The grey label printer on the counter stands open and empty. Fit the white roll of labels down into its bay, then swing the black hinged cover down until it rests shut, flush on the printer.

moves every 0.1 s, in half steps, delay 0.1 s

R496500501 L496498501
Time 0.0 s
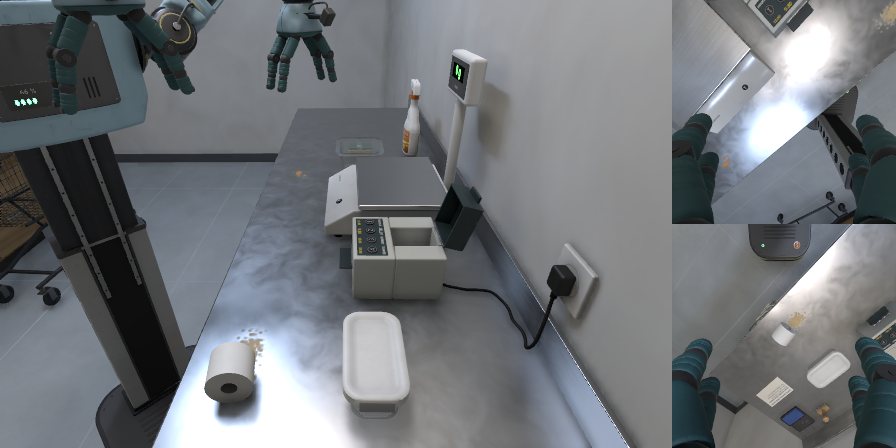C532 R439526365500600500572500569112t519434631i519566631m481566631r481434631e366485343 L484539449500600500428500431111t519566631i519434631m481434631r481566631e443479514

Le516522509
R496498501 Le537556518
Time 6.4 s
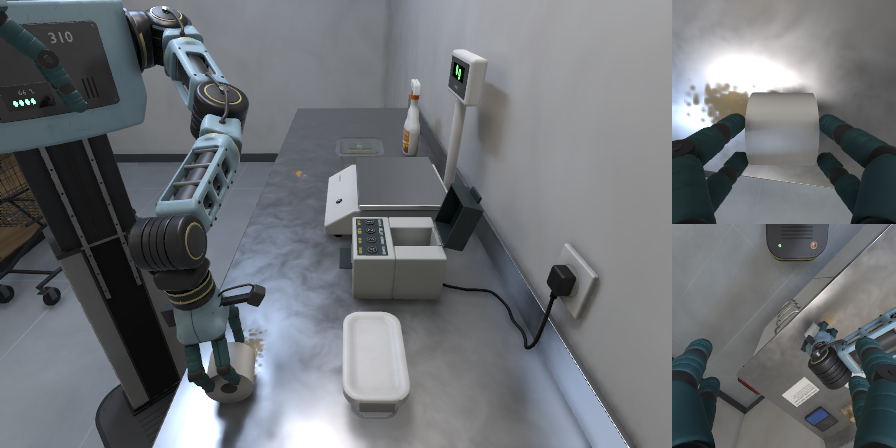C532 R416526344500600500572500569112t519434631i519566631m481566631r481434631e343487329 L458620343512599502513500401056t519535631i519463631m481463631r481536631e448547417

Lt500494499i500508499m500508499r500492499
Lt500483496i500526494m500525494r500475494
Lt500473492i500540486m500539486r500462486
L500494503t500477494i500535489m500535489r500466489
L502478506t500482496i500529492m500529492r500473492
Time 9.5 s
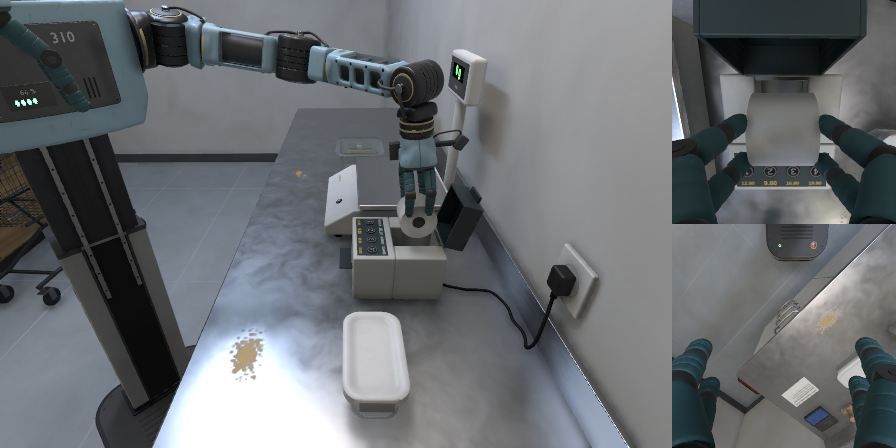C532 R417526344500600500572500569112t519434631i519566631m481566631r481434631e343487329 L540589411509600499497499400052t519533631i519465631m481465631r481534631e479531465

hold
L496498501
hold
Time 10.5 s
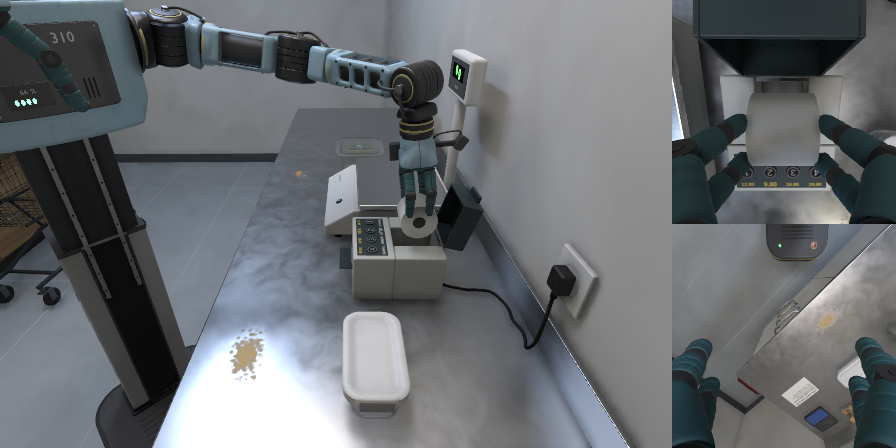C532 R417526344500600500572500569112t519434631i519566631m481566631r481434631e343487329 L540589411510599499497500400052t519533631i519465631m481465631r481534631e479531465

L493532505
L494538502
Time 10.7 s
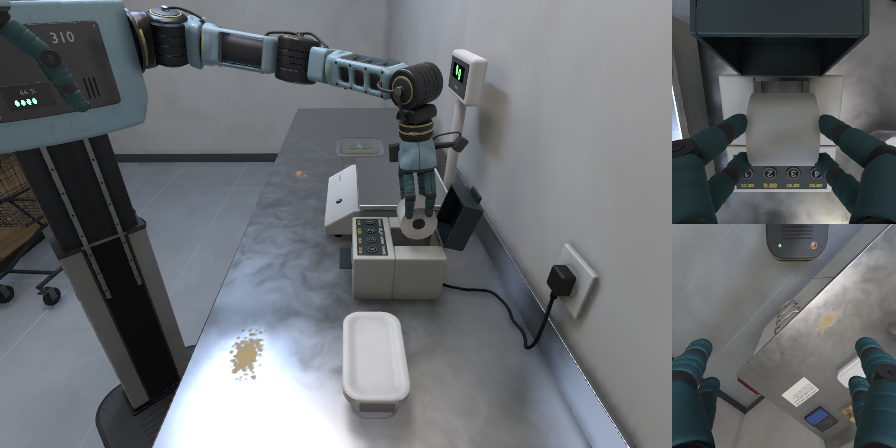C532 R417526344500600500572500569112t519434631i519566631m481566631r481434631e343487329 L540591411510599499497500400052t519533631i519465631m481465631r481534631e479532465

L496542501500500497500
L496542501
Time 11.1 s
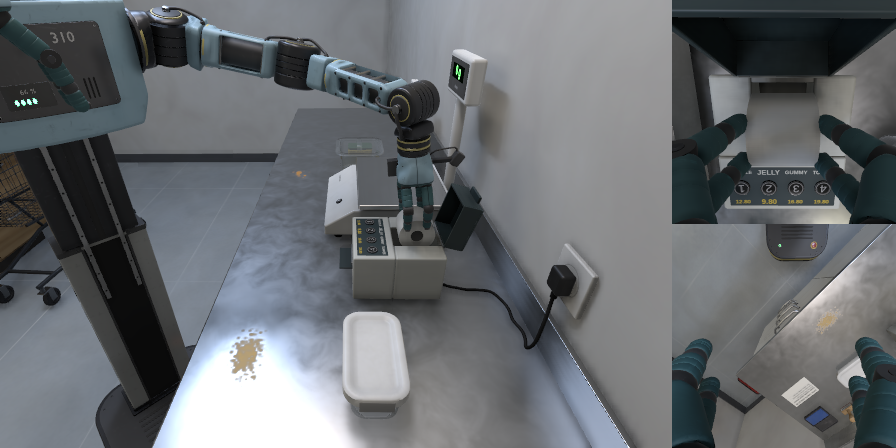C532 R417526344500600500572500569112t519434631i519566631m481566631r481434631e343487329 L540598411511599500497500400052t519533631i519465631m481465631r481534631e479535465

L496528501
L494522502
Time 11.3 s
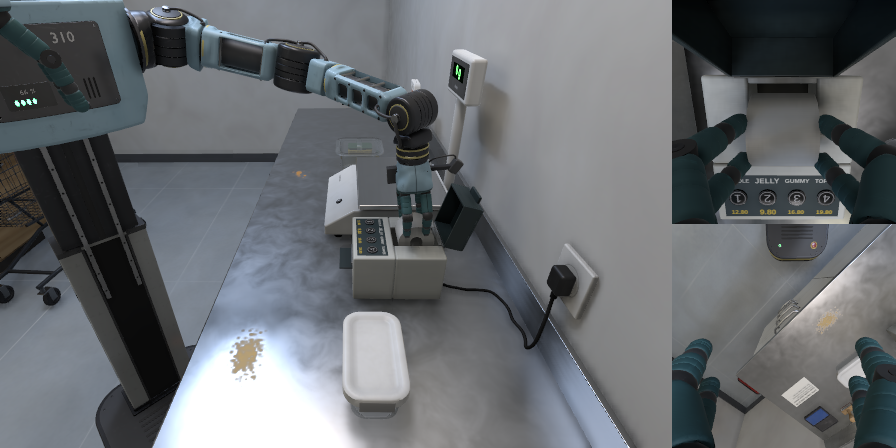C532 R417526344500600500572500569112t519434631i519566631m481566631r481434631e343487329 L540602411511599500497500400052t519533631i519465631m481465631r481534631e478536464

L496514501
L496508501
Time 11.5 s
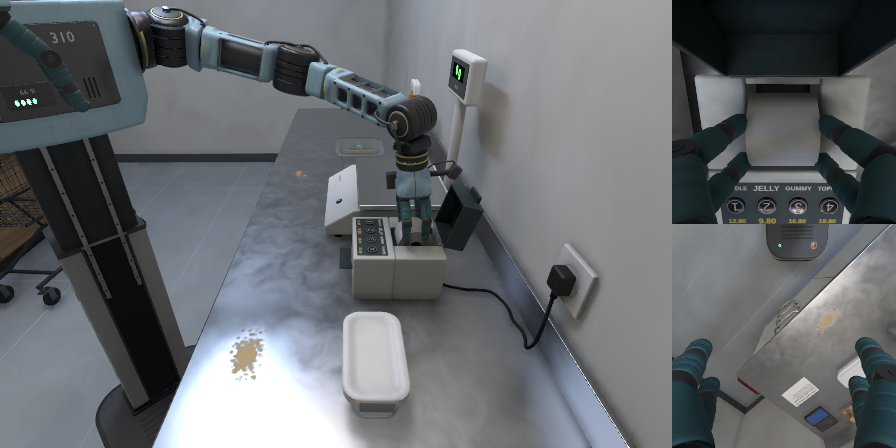C532 R417526344500600500572500569112t519434631i519566631m481566631r481434631e343487329 L540605411511599500497500400052t519533631i519465631m481465631r481534631e478537464

L496504501
hold
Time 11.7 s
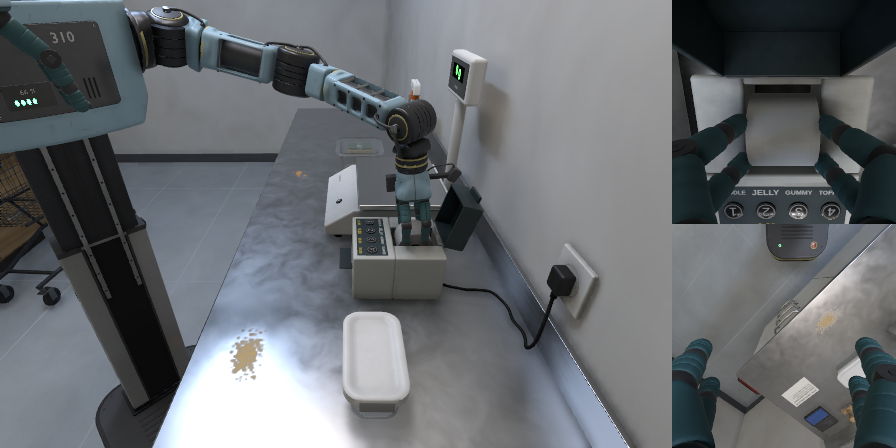C532 R417526344500600500572500569112t519434631i519566631m481566631r481434631e343487329 L540605411511599500497500400052t519533631i519465631m481465631r481534631e478537463

hold
hold
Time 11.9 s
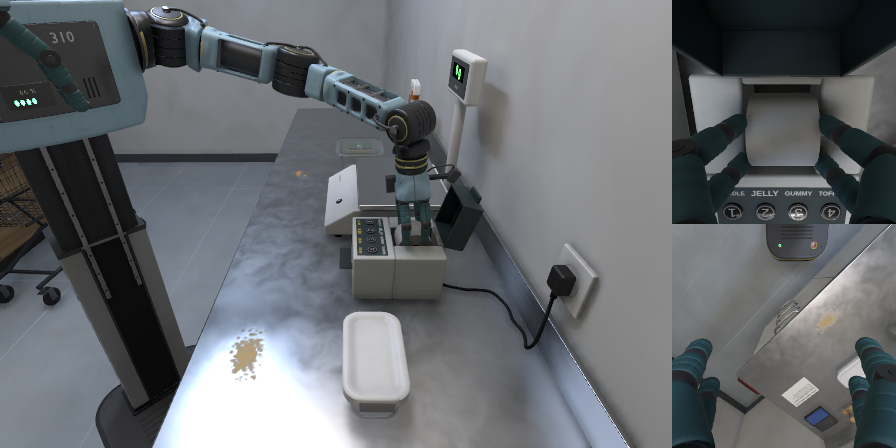C532 R417526344500600500572500569112t519434631i519566631m481566631r481434631e343487329 L539606411511599500497500400052t519533631i519465631m481465631r481534631e478537463

hold
Lt500495499i500508499m500508499r500492499
L497494502t500500501i500499500m500499500r500499500
L497478502t500502500i500498500m500498500r500502500
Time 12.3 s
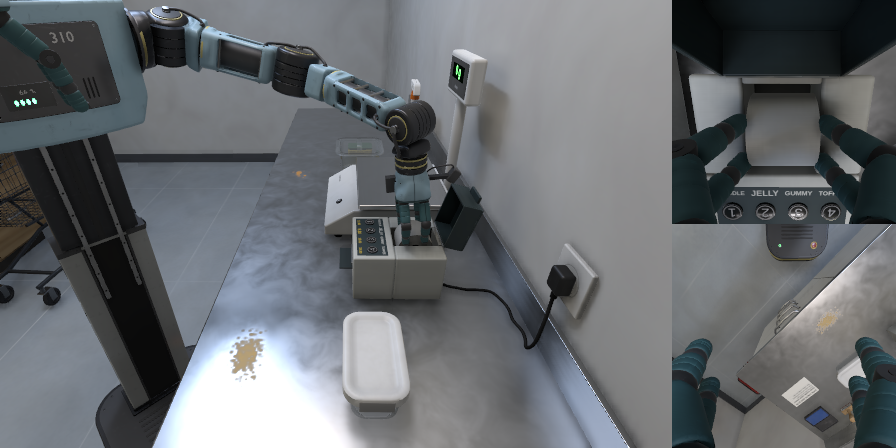C532 R417526344500600500572500569112t519434631i519566631m481566631r481434631e343487329 L539606411511599500497500400053t519534631i519464631m481465631r481534631e478537463

L498458501500500497500t500504500i500496500m500496500r500504500
L500426500500500490500t500508500i500493500m500493500r500508500
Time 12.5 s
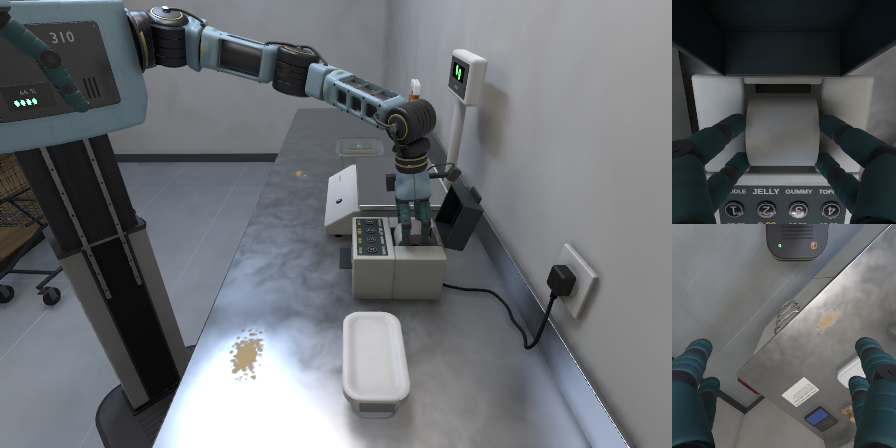C532 R417526344500600500572500569112t519434631i519566631m481566631r481434631e343487329 L540604411511599500498500400056t519535631i519462631m481463631r481535631e478537464

L503404500499502481500i500495500m500494500
L508394501499500471500m500496500
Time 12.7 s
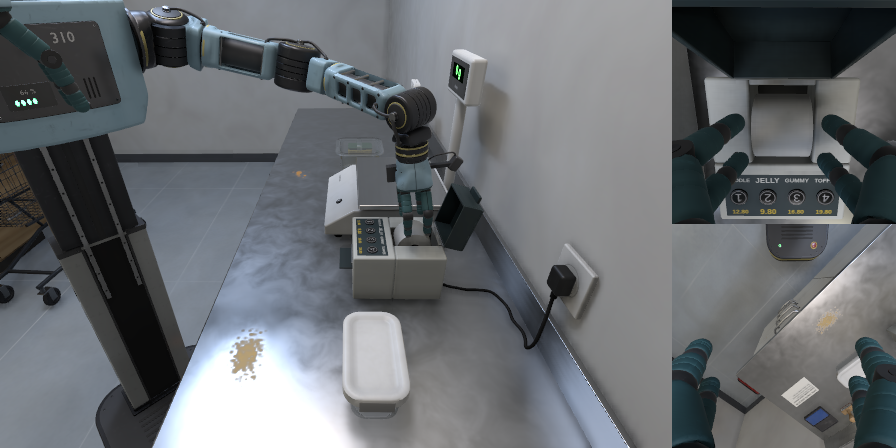C532 R417526344500600500572500569112t519434631i519566631m481566631r481434631e343487329 L540598411514599500498500400064t519540631i519459631m481460631r481539631e479535465

L516400501499500464500m500499500r500502500
L524416500499500460500
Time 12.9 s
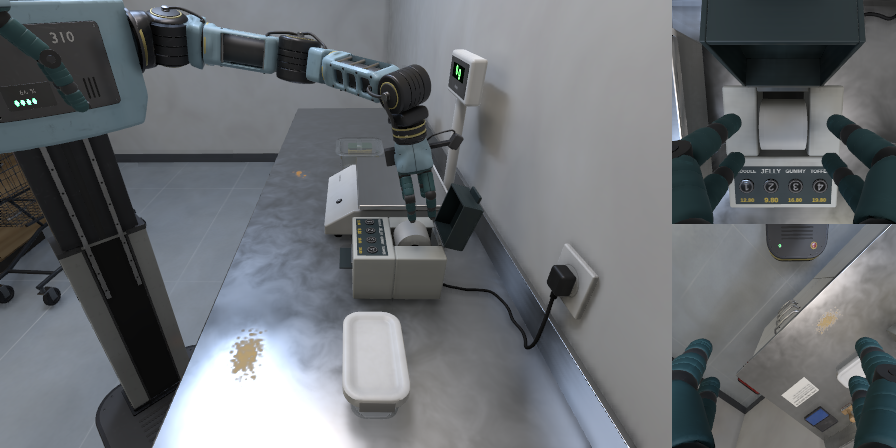C532 R417526344500600500572500569112t519434631i519566631m481566631r481434631e343487329 L541588411523597499497500400068t519542631i519458631m481457631r481542631e479532470

L536434499499500457500
L550450499498500455500
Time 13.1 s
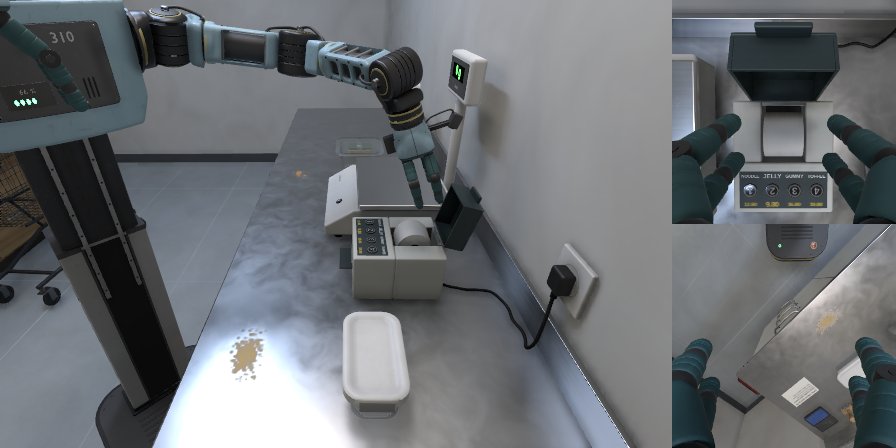C532 R416526344500600500572500569112t519434631i519566631m481566631r481434631e343487329 L544581411535594499497500400068t519543631i519458631m481457631r481542631e480530473

L565462498499500457500
L587476498499500460500
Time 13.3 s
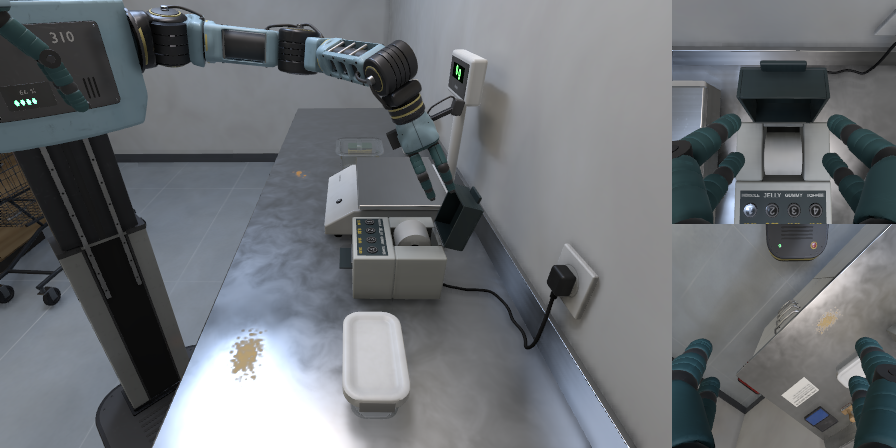C532 R417526344500600500572500569112t519434631i519566631m481566631r481434631e343487329 L551576411550587499497500400068t519543631i519458631m481457631r481542631e480529475

L603488497500500461500
L608506498499500467500
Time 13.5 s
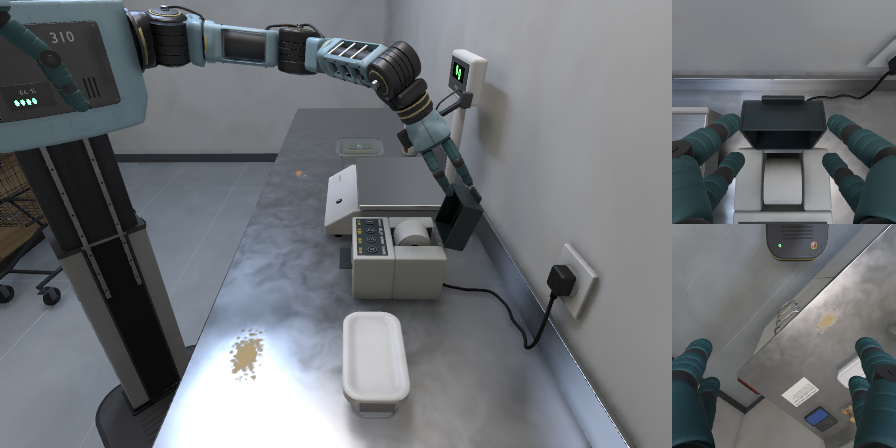C532 R417526344500600500572500569112t519434631i519566631m481566631r481434631e343487329 L557575411557582499497500400068t519543631i519458631m481457631r481542631e480529474

L603522497499500474500
L579540498499500484500
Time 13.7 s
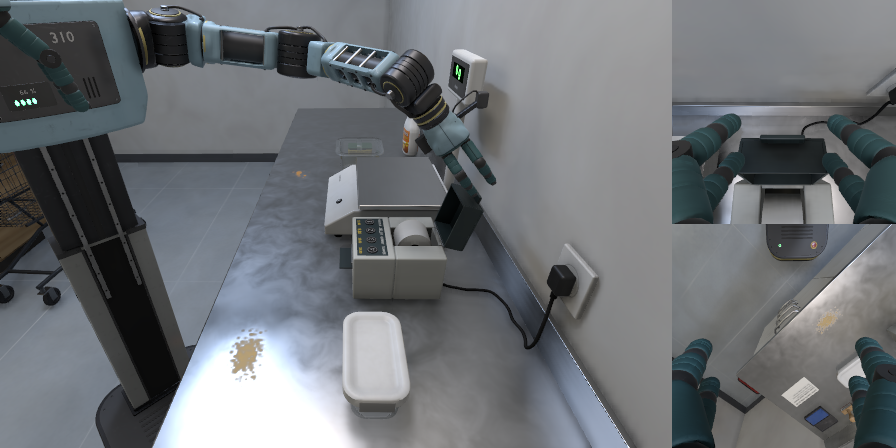C532 R417526344500600500572500569112t519434631i519566631m481566631r481434631e343487329 L568576410565576498498500400068t519543631i519458631m481457631r481542631e480529469

L552550500500500490500
L523548501
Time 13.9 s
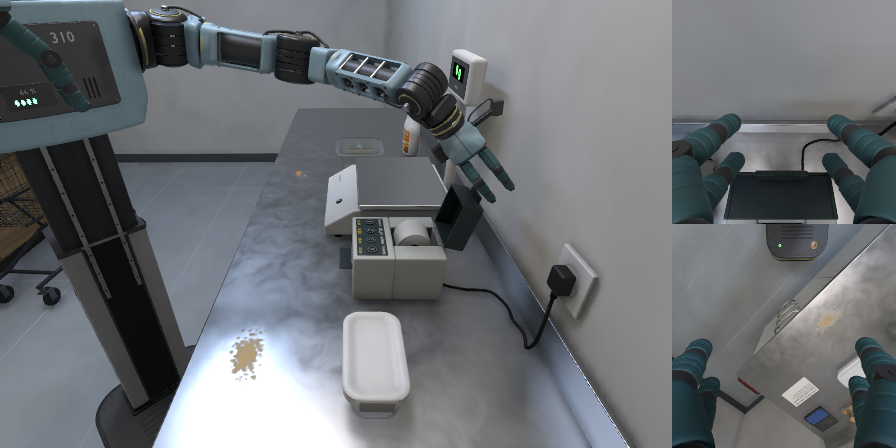C532 R417526344500600500572500569112t519434631i519566631m481566631r481434631e343487329 L575579410568574498498500400068t519543631i519458631m481457631r481542631e479531462

L507540503
L498524501
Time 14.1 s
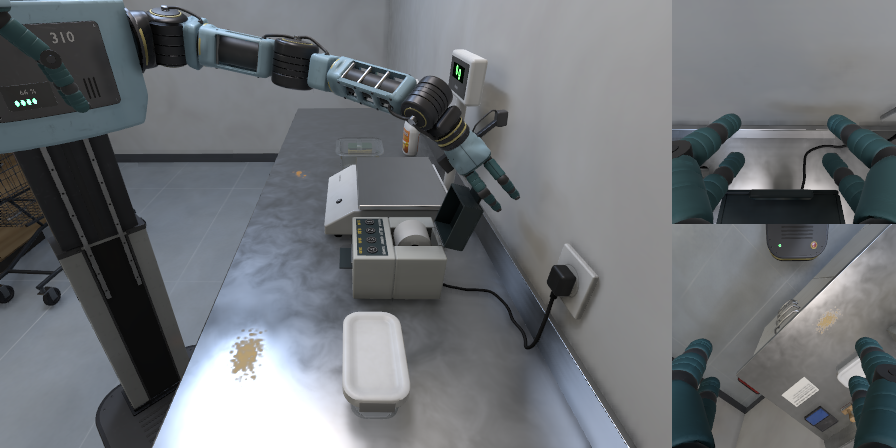C532 R417526344500600500572500569112t519434631i519566631m481566631r481434631e343487329 L577584410568573498498500400068t519543631i519458631m481457631r481542631e478533458

L496510501
hold
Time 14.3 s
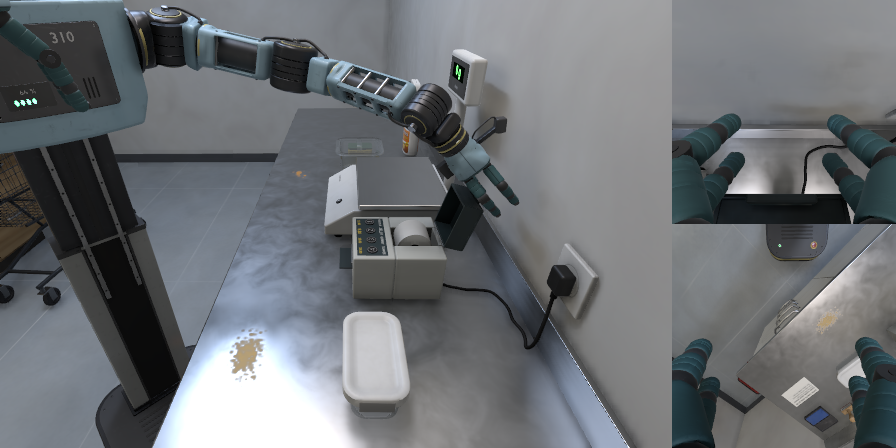C532 R417526344500600500572500569112t519434631i519566631m481566631r481434631e343487329 L578586410569573498497500400068t519543631i519458631m481457631r481542631e478534456

hold
hold
hold
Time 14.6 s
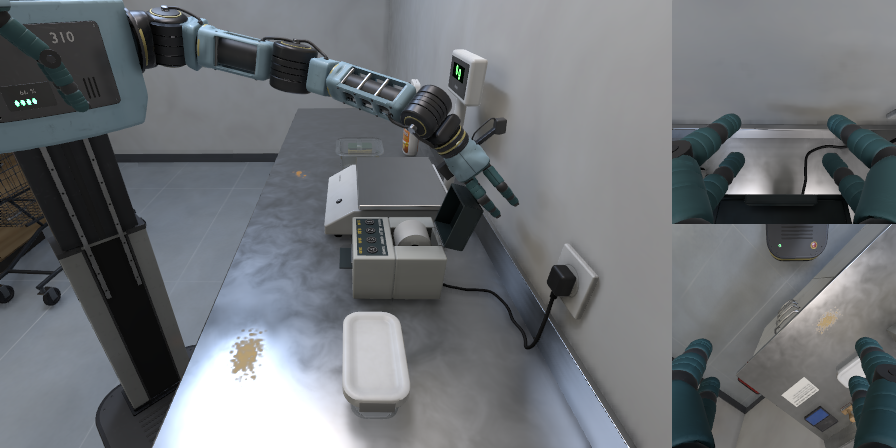C532 R417526344500600500572500569112t519434631i519566631m481566631r481434631e343487329 L578586410569573498497500400068t519543631i519458631m481457631r481542631e478534456

hold
L494496502
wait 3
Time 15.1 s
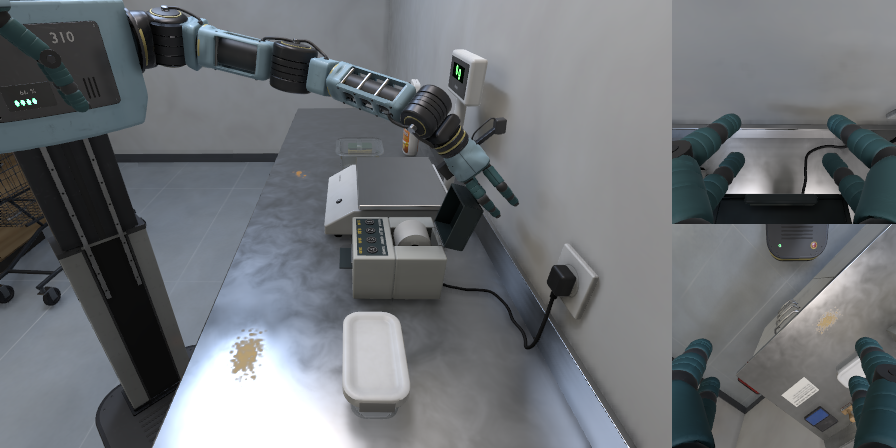C532 R417526344500600500572500569112t519434631i519566631m481566631r481434631e343487329 L577586410569573498497500400068t519543631i519458631m481457631r481542631e478534456

L477490502500500503500t500495500i500505500m500505500r500495500
L456484504500500507500
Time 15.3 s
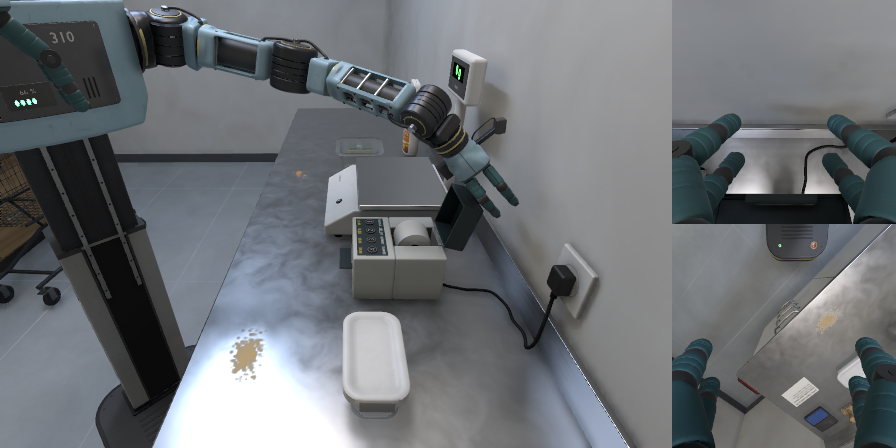C532 R417526344500600500572500569112t519434631i519566631m481566631r481434631e343487329 L577586410569573498497500400067t519542631i519458631m481458631r481542631e478534457

L433476505500500514500i500505500m500505500r500495500
L420474505501500522500t500495500i500505500m500505500r500495500
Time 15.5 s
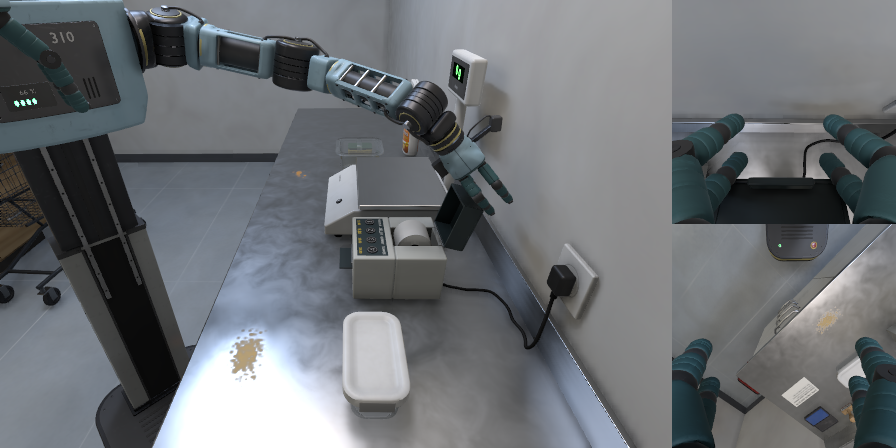C532 R417526344500600500572500569112t519434631i519566631m481566631r481434631e343487329 L574585410567574498498500400061t519539631i519461631m481461631r481539631e479534460

L412480503500500527500t500495500i500505500m500505500r500495500
L409492503501500529500m500505500
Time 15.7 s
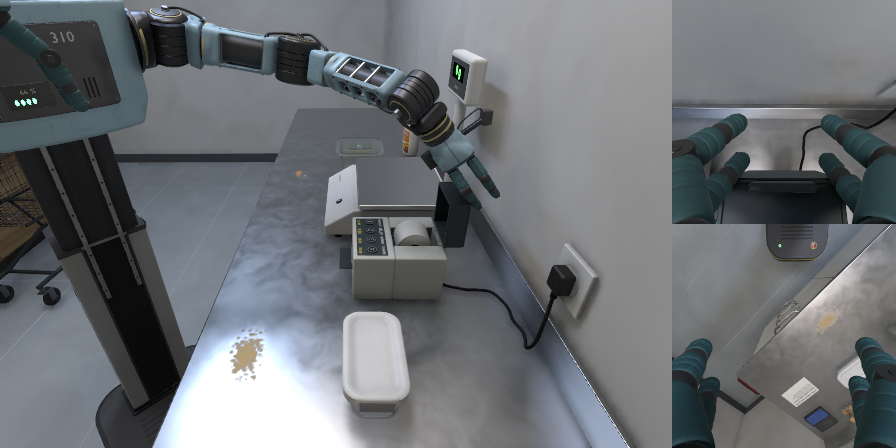C532 R417526345500600500572500569112t519434631i519566631m481566631r481434631e343487329 L567582410562578498498500400057t519536631i519463631m481462631r481539631e479532466

L411504502502500530500t500499500i500501500m500501500r500499500
L413514502500500532500t500494499i500509499m500509499r500491499
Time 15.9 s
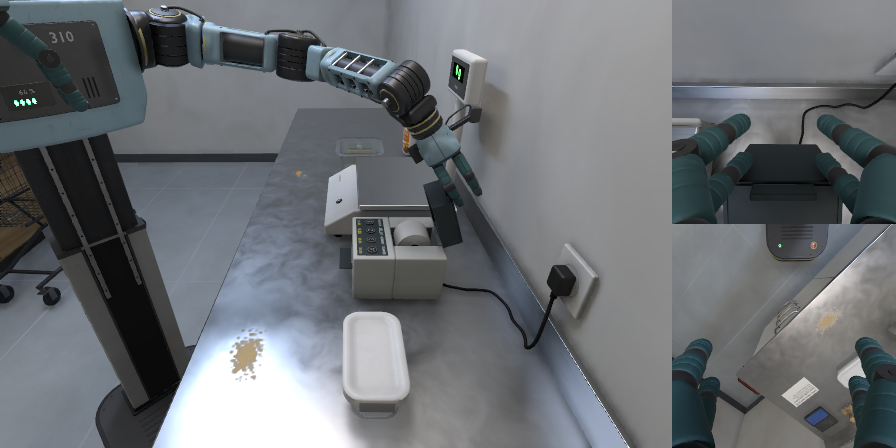C532 R416526344500600500572500569112t519434631i519566631m481566631r481434631e343487329 L559582411556583498497500400052t519534631i519466631m481465631r481536631e479531470

L416526502501500533500t500488498i500519497m500518497r500482497
L421534502501500533500t500485497i500523495m500522495r500478495
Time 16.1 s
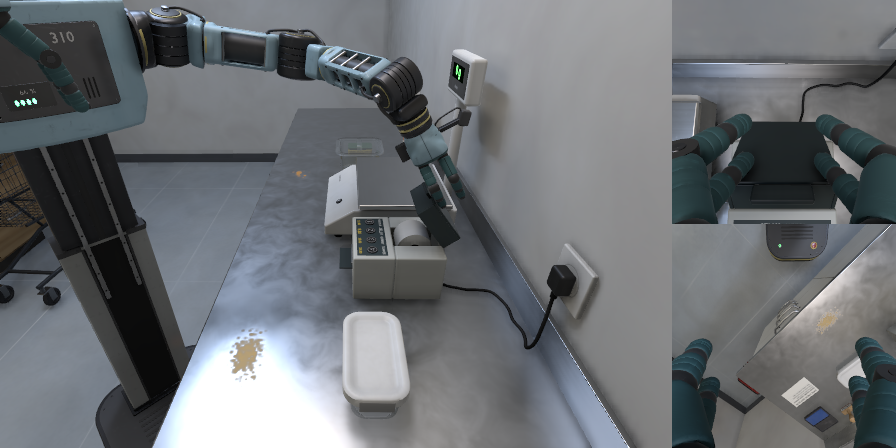C532 R417526344500600500572500569112t519434631i519566631m481566631r481434631e343487329 L552583411548588498498500400046t519531631i519469631m481468631r481533631e479531473

L430542501502500530500t500504501i500495501m500496501r500503501
L442546501501500529500r500511502
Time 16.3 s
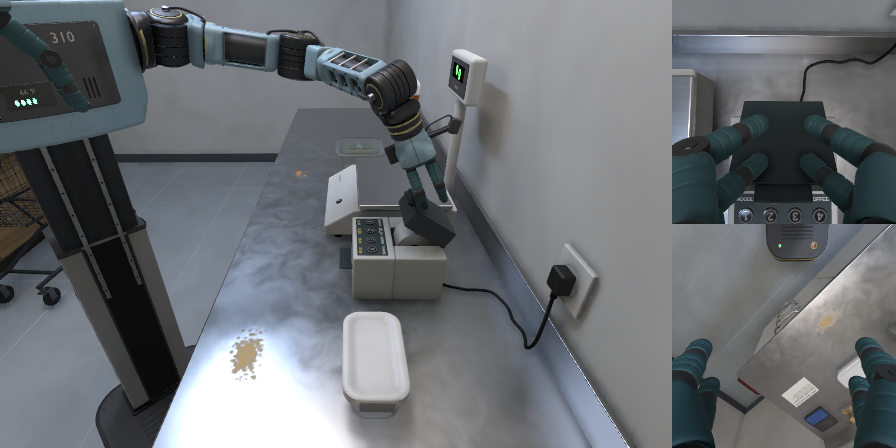C532 R417526344500600500572500569112t519434631i519566631m481566631r481434631e343487329 L545587411539592499498500400023t519522629i519483628m481481628r481519628e479532475

L457542501500500522500
L471534501500500517500
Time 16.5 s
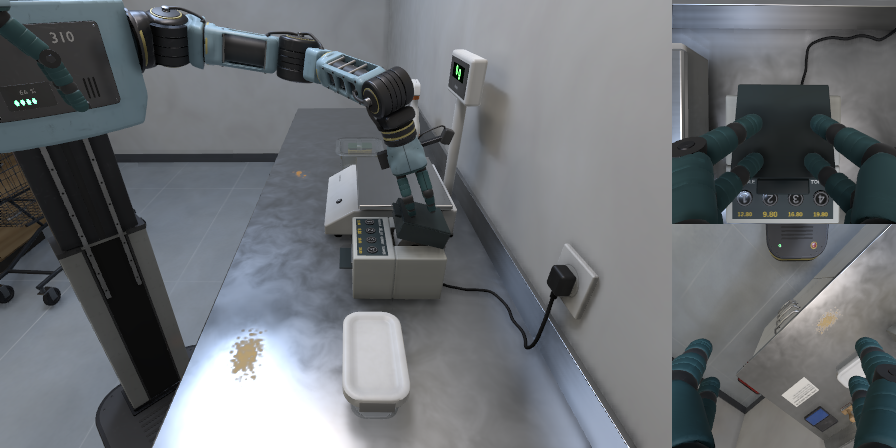C532 R417526344500600500572500569112t519434631i519566631m481566631r481434631e343487329 L540591411532595499498500400042t519531631i519472631m481472631r481529631e479533475

L481526501i500497500
L486520500500500507500
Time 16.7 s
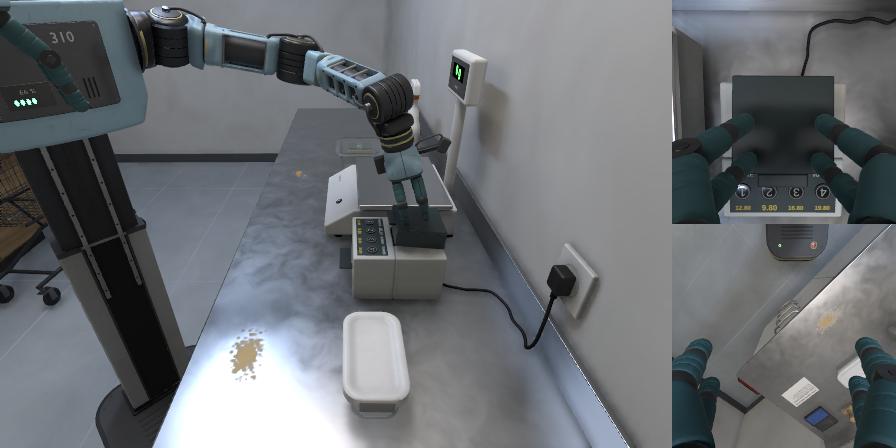C532 R417526344500600500572500569112t519434631i519566631m481566631r481434631e343487329 L538594411527596499498500400048t519533631i519468631m481468631r481532631e479534475

L490518500m500499500
L491522501
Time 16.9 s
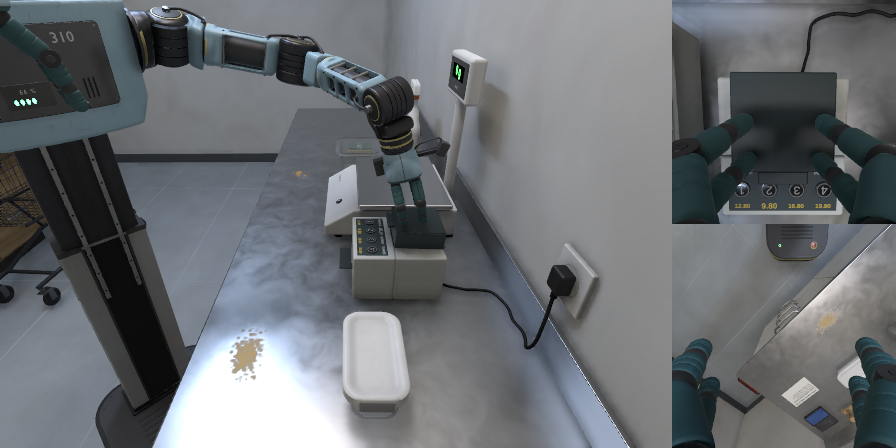C532 R416526344500600500572500569112t519434631i519566631m481566631r481434631e343487329 L537595411526597499498500400049t519533631i519467631m481468631r481533631e479534474

L496520501
R500500500
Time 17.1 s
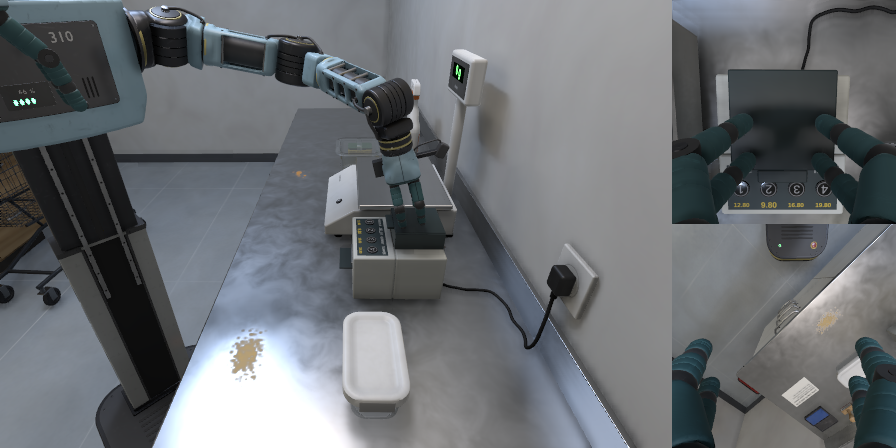C532 R416526344500600500572500569112t519434631i519566631m481566631r481434631e343487329 L537595411525597499498500400049t519533631i519467631m481467631r481533631e479534474

Lm500499501
hold
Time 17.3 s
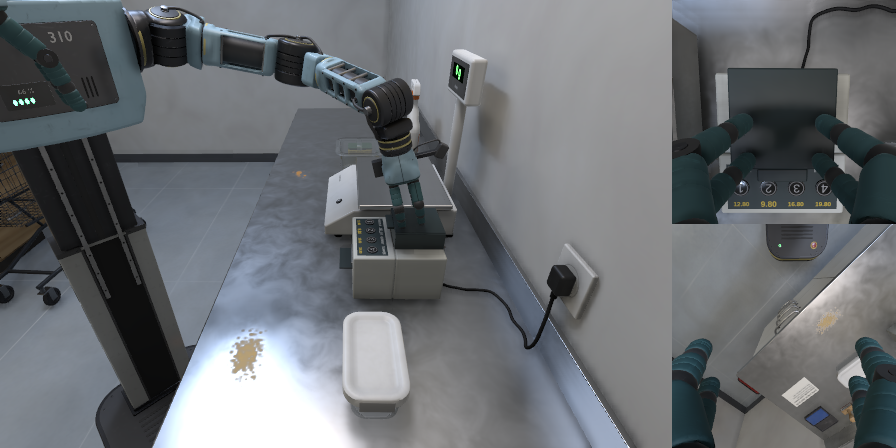C532 R416526344500600500572500569112t519434631i519566631m481566631r481434631e343487329 L537595411525597499498500400049t519533631i519467631m481467630r481533631e479534474

L498516501500500500500
L498514501t500506500i500494500m500493501r500507501
L497502502t500518500i500482500m500479501r500522501
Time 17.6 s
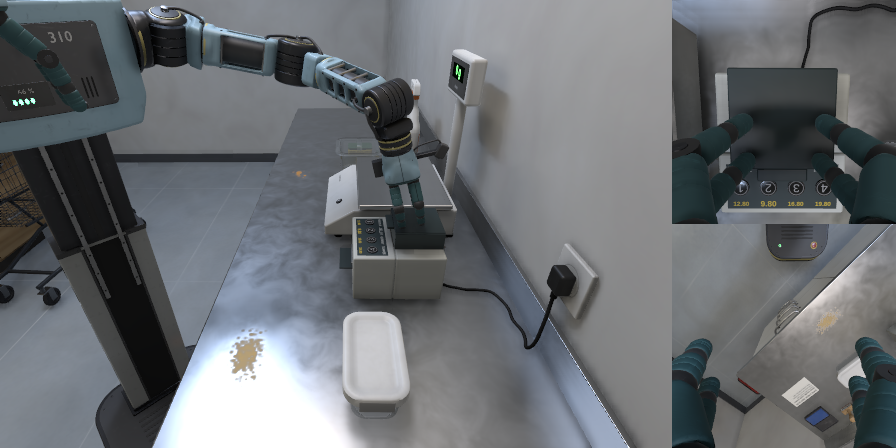C532 R416526344500600500572500569112t519434631i519566631m481566631r481434631e343487329 L537596411525597499498500400049t519533631i519467631m481467630r481532630e479534473

L494484502t500529500i500471500m500462498r500538498
L488456504t500525500i500472499m500457495r500543495
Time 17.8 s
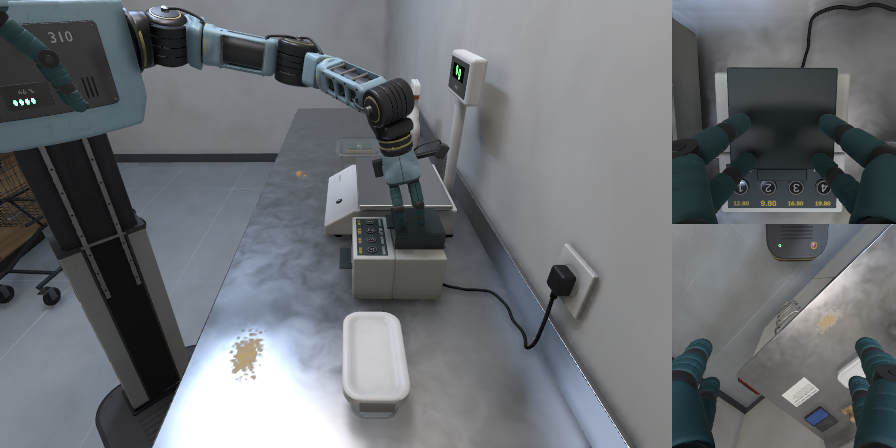C532 R416526344500600500572500569112t519434631i519566631m481566631r481434631e343487329 L536595411524597499497500400060t519539632i519462632m481465631r481535631e479534473

L480428502t500517499m500471495r500531494
L462414502i500490499m500494499r500508499
